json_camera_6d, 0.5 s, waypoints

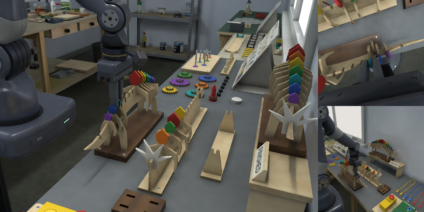R -115 -13 821, -4 91 42, -34 38 -86, 12. Base. Camera 491, 4 -91 -42
{"arm": {"position": [-0.115, -0.013, 0.821], "rotation": [0.938, 0.176, -0.299, -0.345, 0.379, -0.859], "gripper": 0.012}, "base": [0.000, 0.000, 0.000]}

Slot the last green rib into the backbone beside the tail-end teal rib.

{"arm": {"position": [-0.115, -0.028, 0.814], "rotation": [0.938, 0.176, -0.299, -0.345, 0.379, -0.859], "gripper": 0.015}, "base": [0.000, 0.000, 0.000]}
